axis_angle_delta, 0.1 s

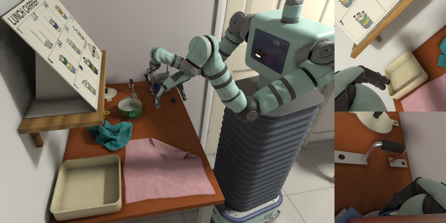R 427 -487 44, -16 22 -96, 52 -81 -27, 0, tips 9 36 103, 18 40 104, 6 52 107. L 554 79 306, 1 0 -100, -100 0 -1, 81, tips 13 10 103, 18 -89 104, 3 -90 105. Base. Camera 831 684 753, -32 -74 -59, -92 39 1

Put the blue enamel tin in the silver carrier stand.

right position: -0.3 0.1 -0.1; rotation: 0.15 0.25 -0.96 3.7; thumb: 1.4 2.2 -1.1; index: -0.1 -1.2 -0.6; middle: -0.1 -1.8 -0.9
left position: 0.0 0.0 0.0
base: 0.0 0.0 0.0
